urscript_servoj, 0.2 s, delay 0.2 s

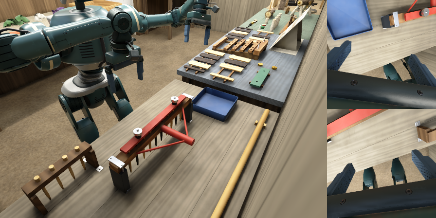R joints 110 28 -89 102 -71 96 -105, 410 -72 325, 0 0 -100, 0 -100 0, 110. L joints 47 81 -13 110 108 -102 17, 379 368 352, 23 -34 -91, -28 -92 27, 110. Torso joints 381. Base. Camera 953 -438 702, -56 56 -61, 71 70 -1
servoj([1.9158, 0.4821, -1.5496, 1.7760, -1.2331, 1.6828, -1.8251]) # right
rq_move(0) # right
servoj([0.8144, 1.4133, -0.2339, 1.9276, 1.8885, -1.7801, 0.3017]) # left
rq_move(0) # left
set_torso([0.381])
set_base([0.000, 0.000, 0.0000])

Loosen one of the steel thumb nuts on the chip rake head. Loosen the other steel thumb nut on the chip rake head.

servoj([1.9177, 0.4816, -1.5486, 1.7744, -1.2311, 1.6847, -1.8259]) # right
servoj([1.1557, 1.1979, -0.5733, 1.8814, 1.8628, -1.8197, 0.1164]) # left
set_torso([0.380])
set_base([0.000, 0.000, -0.0001])
